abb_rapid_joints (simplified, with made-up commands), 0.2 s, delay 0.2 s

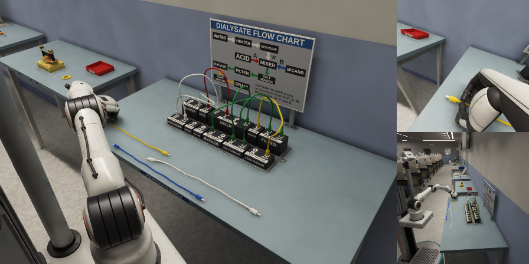R joints -79 70 42 -50 48 81, 293 866 -2, -12 32 -94, 97 26 -4, 0, tips 25 54 155, 27 77 157, 9 62 105, -14 57 94, -30 56 84. Torso joints 524. Base. Camera -34 -521 836, 44 69 -57, 82 -56 -5
MoveAbsJ [-79.1,69.8,42.2,-49.8,48.3,81.2], v10, fine, tool0;
g_MoveTo 0.0;
Set_thumb [24.8,53.6,154.7];
Set_index [26.5,76.7,157.0];
Set_middle [9.0,61.8,105.4];
Set_ring [-14.1,57.4,93.6];
Set_little [-30.1,55.8,84.2];
Set_torso [524.2];
Set_base [0.0,0.0,0.0];

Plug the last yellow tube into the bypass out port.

MoveAbsJ [-79.1,67.3,42.8,-48.9,50.2,78.9], v150, fine, tool0;
g_MoveTo 0.2;
Set_thumb [25.3,65.2,149.8];
Set_index [28.1,64.4,151.4];
Set_middle [9.0,61.3,100.9];
Set_ring [-14.1,57.4,90.1];
Set_little [-29.6,55.8,80.7];
